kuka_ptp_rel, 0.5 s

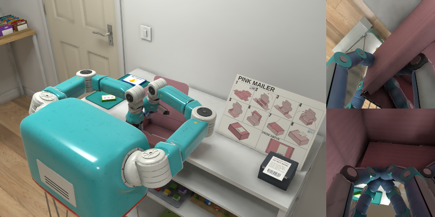R joints 89 19 -70 82 -95 67 119, 468 108 81, 11 42 -90, -78 59 18, 3, tips 0 -9 122, 7 0 121, 0 8 122, -7 0 122. L joints 77 37 -66 115 -98 99 93, 372 100 37, 1 7 -100, 100 4 1, 11, tips 0 10 117, 19 0 121, 0 -14 119, -1 0 113. Torso joints 384. Base. Camera -483 -709 968, 66 50 -56, 61 -80 1

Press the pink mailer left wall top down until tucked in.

R: PTP_REL {A1 -1.68, A2 0.15, A3 -1.31, A4 0.69, A5 -1.80, A6 -1.59, A7 0.00}
R: GRIP(0.0)
L: PTP_REL {A1 0.03, A2 0.04, A3 0.02, A4 0.03, A5 0.12, A6 0.09, A7 0.12}
L: GRIP(0.0)
L: SET_thumb({thumb_x 0.0, thumb_y -5.6, thumb_z -4.9})
L: SET_index({index_x -8.9, index_y 0.0, index_z -9.5})
L: SET_middle({middle_x 0.0, middle_y 9.3, middle_z -9.6})
L: SET_ring({ring_x 8.4, ring_y 0.0, ring_z -6.7})
